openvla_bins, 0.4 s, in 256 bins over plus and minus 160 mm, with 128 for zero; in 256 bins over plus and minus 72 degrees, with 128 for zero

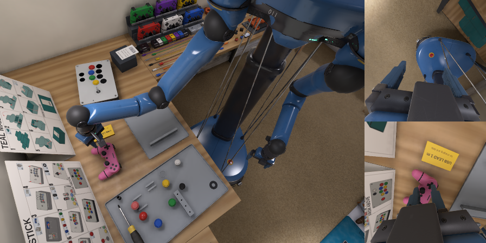R -372 87 879, -9 47 88, 53 -73 44, 30. L 418 224 1126, -8 47 88, -89 -43 15, 94. Base. Camera 1734, 8 -47 -88

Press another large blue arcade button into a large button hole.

180 191 99 129 127 125 80 128 128 128 128 128 128 255 128 128 128
